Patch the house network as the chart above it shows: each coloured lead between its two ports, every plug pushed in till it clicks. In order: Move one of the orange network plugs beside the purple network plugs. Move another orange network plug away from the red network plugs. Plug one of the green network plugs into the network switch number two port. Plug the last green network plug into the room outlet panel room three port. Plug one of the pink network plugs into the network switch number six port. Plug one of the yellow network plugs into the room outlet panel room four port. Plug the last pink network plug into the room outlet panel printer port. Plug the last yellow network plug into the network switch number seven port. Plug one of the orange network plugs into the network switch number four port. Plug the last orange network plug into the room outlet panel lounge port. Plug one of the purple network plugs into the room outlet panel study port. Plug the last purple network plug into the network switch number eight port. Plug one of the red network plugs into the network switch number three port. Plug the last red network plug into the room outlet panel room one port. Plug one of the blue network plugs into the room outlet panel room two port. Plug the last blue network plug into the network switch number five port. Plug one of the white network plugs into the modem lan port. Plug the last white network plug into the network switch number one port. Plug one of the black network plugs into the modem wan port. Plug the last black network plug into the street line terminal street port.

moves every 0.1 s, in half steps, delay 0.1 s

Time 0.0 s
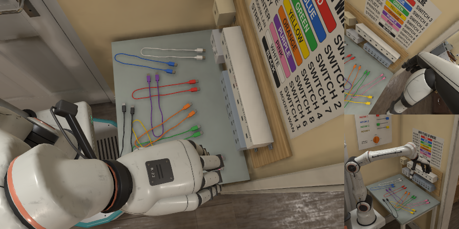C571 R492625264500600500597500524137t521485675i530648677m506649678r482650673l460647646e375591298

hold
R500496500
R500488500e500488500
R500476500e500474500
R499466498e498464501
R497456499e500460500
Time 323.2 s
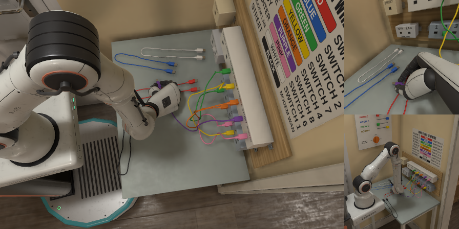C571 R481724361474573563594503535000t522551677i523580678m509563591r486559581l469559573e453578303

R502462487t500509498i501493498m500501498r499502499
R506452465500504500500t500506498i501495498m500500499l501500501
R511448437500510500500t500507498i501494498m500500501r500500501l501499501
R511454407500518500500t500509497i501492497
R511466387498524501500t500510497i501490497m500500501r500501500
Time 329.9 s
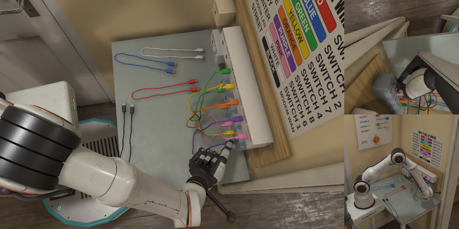C571 R541700290559508580491599497000t519553676i523581678m510564589r486561580l469559573e448577266

hold
hold
R504496503500500500500
hold
hold
hold
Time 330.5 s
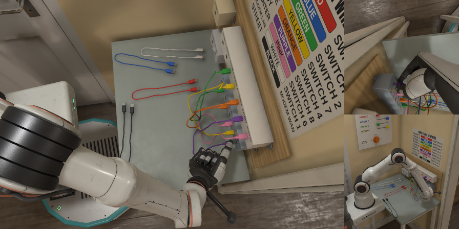C571 R541700290559508580490599497000t519553676i523581678m510564589r486561580l469559572e448577266

R496498502
R488498499
R486498499
R486498499t502509497i501490497l500501500
Rt502506498i501493498
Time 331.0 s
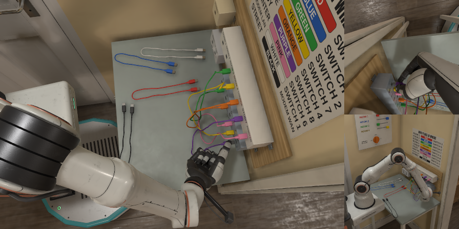C571 R540700290559508580490599497000t520553676i523581678m510564589r486561580l469559572e447576266

Rm500500501r500499501l501500501
Rm500500502r500499502l501499502
hold
hold
R499498498504500500500m499499502r500500501
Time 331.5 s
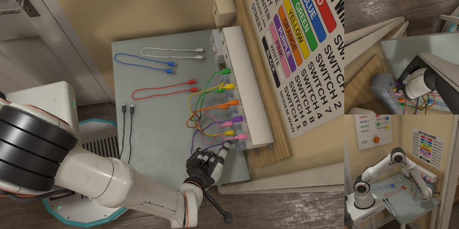C571 R539700290559508580490599497000t521552676i523581678m510564591r486560582l469559574e447576266

R503496496506500499500
R505498497
R507498501
R506498503
R506498503
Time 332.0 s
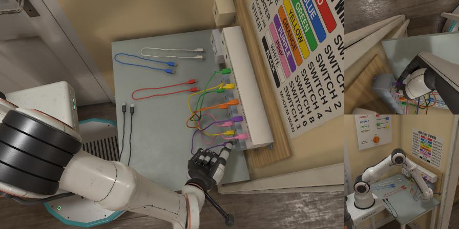C571 R541700289559506581491600500000t521552676i523581678m509563593r486560582l469559574e448578265

hold
R502498499500502500500t502507499i501492498
Rt502509498i501491497m500501499r500500499
R501496502t502510498i501489497m500501498r500501498l501500499
Rt503512496i502488496m500501497
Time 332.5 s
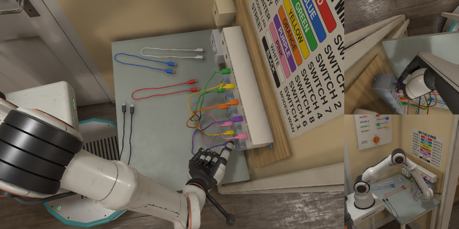C571 R541700289559506580490600500000t520552677i523581678m509563592r486560582l469559574e448578265

R504498503t502513496i502487496r499501498l500501499
R507498501t503514496i503486495l500501499
hold
Rr500500499
hold
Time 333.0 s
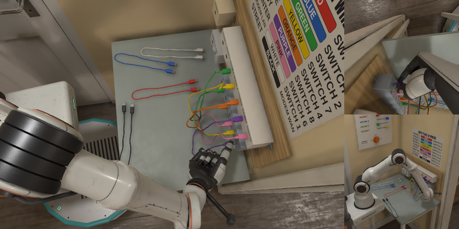C571 R542700289559506580490600500000t519553676i523581678m509564590r485561580l468560573e448578265

hold
R496496502
R488496499
R486496499
R487498498t502509497i500490497m500500499
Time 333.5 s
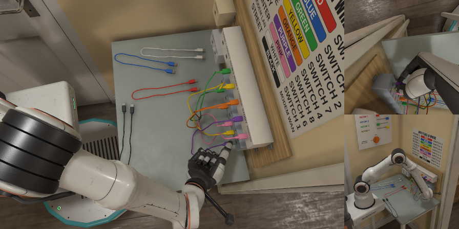C571 R540700289560506580490600500000t520553677i524581678m509564590r485561580l468559572e448577265

R493498499t502506498i500493498
Rm500500501r500500501l501499501
Rm500499502r500499502l501499502
Rm500499503
hold
R500500504
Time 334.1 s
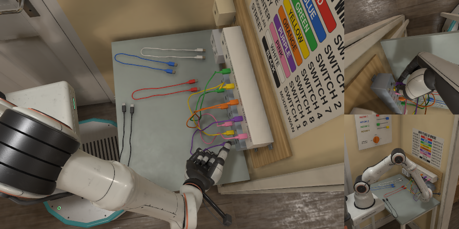C571 R539700289560506580490600500000t521552676i523582679m509563591r486560581l469558574e447577265

R501502506497500499500
R504500507
R506498503
R507498501
R505498502
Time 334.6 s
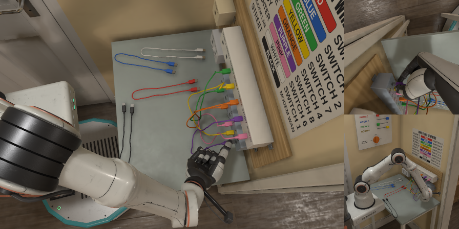C571 R541700290560507580491600499000t521552676i523582679m509563592r486560582l469558574e448577266

R503498501
R500498500
hold
hold
R499498503500502500500t502510498i502490497
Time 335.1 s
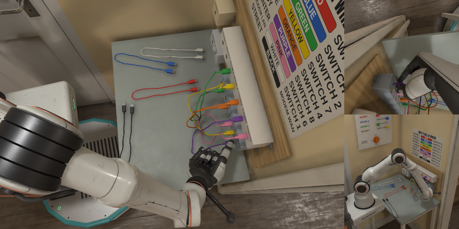C571 R542700290559507580491600498000t520552676i523582679m509563592r486560582l469558574e448578266

R502496504500504500500t502511497i502489496m500501499r500501499l501500499
R504496503m500501498r500501498
R504498503t502513496i501486496l500501499
R504498503t502515495i502484495m500500498l500501499
Rt503516495i503482494
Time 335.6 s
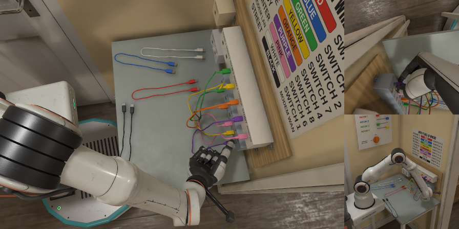C571 R542700290561507579491600499000t520553676i523582678m509564590r486561580l469559573e448577266

Rt503518494i503480493
Rt504520493i504478492
R501498502502500499500t504521492i504477491
R498498501507500501500t504521493r500500499
R496500500510500501500
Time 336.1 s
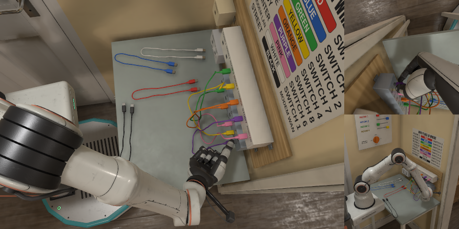C571 R542700290561506579491600499000t520554676i523581679m509564589r486561580l469559572e448578266

R496498502507500501500
R501498502
R504498503t503515495i502484494
R505498502t503517494i502482493
Rt503519494i503480493
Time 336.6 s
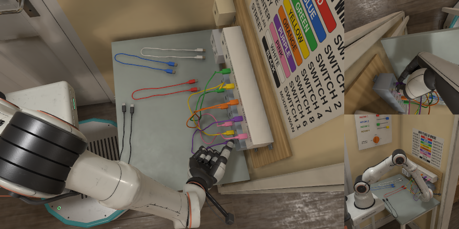C571 R542700291561503579490599504000t520553676i523581678m509564589r486561579l469559572e449579265

Rt504522493i504478492
hold
hold
R498498501506500499500i503477491
R494498501512500501500
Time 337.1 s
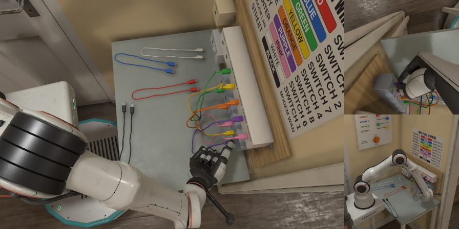C571 R542700290561503579490599504000t520554676i523581679m509564589r486561579l469559572e449579265

R496498502
R501498502t503515495i503483494
R504498503t503510497i502489497m500501499
R504498503t503512496i502487496
R504498503t503515496i502484495
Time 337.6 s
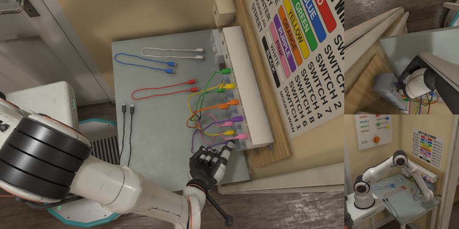C571 R542700290561500580489599509000t520553677i523582679m509564589r486561579l469559572e450581263

Rt503517495i503482494
Rt504519494i504480493
Rt504521493i504478492m500499501
R502496504497500499500t504522492i503477491
R497492504483500498500i503477491
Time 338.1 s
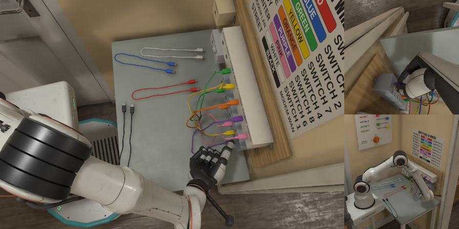C571 R542700290560500580489599508000t519553677i523581679m509564589r486561579l469559572e450581263

R494490501470500496500
R496492502478502496500
hold
R504498503497500499500t503519494i503480493
R506498503t504521493i504478492
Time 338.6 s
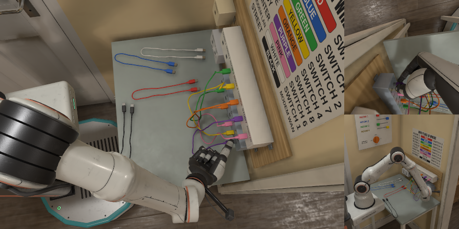C571 R542700290561510579491599494000t520553676i523581679m509564589r486561579l469559572e447575267

Rt504522492i504477491
hold
hold
R499498503
R496498502503502501500
R496498502509502504500
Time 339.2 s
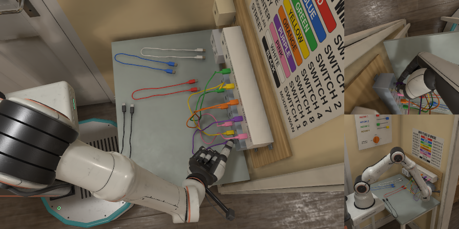C571 R542700290561510579491599494000t519554676i522581679m509564589r486561579l469559572e447575267

R496498502513504507500
R499498503t504519494i504480493
R504498503t504521493i504478492
R506498503502500499500
R508498502
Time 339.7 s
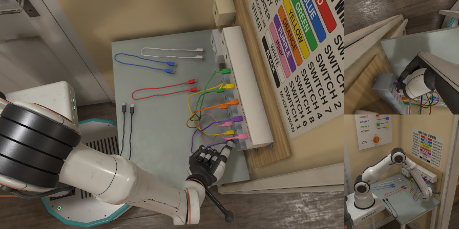C571 R542700291562507578488599500000t520554676i523581679m509564589r486561579l469559572e448577267

hold
R504498503
hold
hold
R504498503t505528490i505471488
R506496503t505530489i505469487
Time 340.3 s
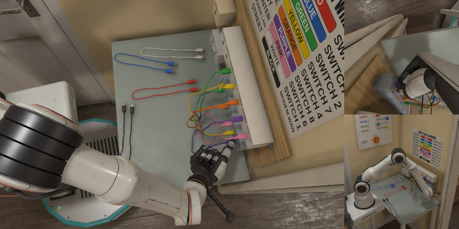C571 R543700291562507578488599501000t520554676i523581679m509564589r486561579l469559572e448577266

R511496503t504529488
R511498508
R508496514t510526490i501475488
R510494518
hold
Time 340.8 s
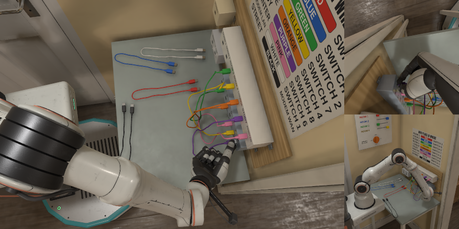C571 R545700289563508577487599500000t511558675i525574677m509564589r486561579l469559572e449578266

hold
R501496506t513524491i503477490
R494498497t512522492i502479491
R487500498t512514496i503485494m500500503r500499502l501499502
Rt510500500i500499499m500500506r500499506l501498505
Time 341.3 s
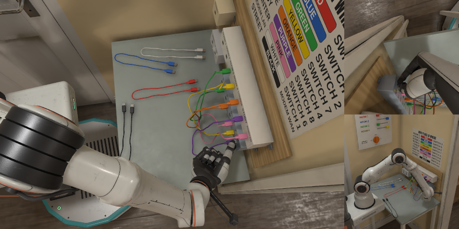C571 R545700289563508577488599500000t511558675i523575677m509564589r486561579l469559572e448578266

Rt509491502i498509501m500497511r500495510l502496509
Rt505489502i497511501m500498512r500497511l501497509
R498498501i498513501
Rt500496500r500500503
Ri500502500m499500502r500500502l500500502
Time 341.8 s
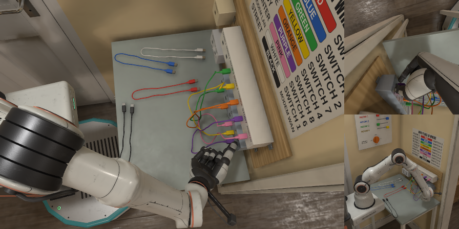C571 R544700289563507578488599501004t522548677i522585678m509561603r486557592l470555583e448578266

Ri500499500
Ri500498500
R496498500
R484498495
R471496493
R466496500500498500500
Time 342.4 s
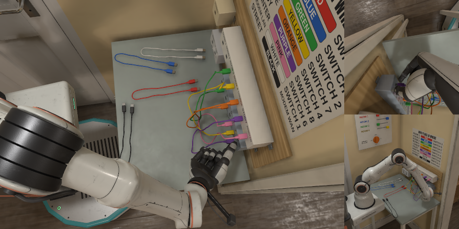C571 R543700289562507578488599501005t521547676i522586678m509561605r486557594l469555585e448578265

R471500509
R482500510
hold
hold
hold
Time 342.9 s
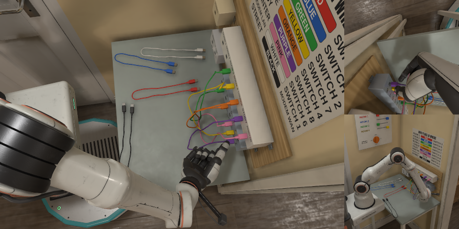C571 R537700289562507578488599501005t521547676i522586678m509561605r486557594l469555585e446575265

R497500506
R497502511
R496502514
R495502512
R497500506
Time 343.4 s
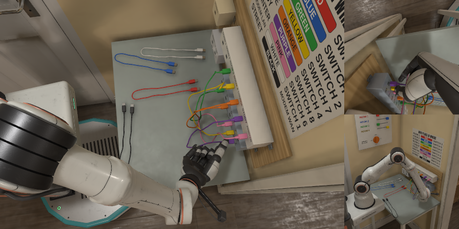C571 R537700292562507578488599501005t521547676i522586678m509561605r486557594l469555585e446575266

hold
R498498501
Rt500504500i500496500
hold
Ri500495500
Rt500504500i501495500
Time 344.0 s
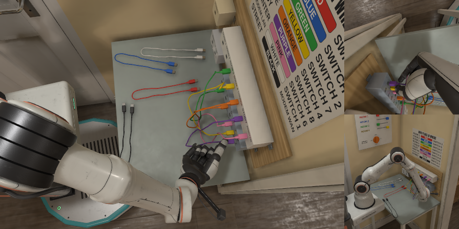C571 R537701292562507578488599501000t521551676i522582678m508561605r486557594l469555585e446575266

Ri501495500
Rt500503500i501495500
Rt500504500i500498500
Rt500503499i500496499
Rt501512496i502487495m500500497r500501497l501501497
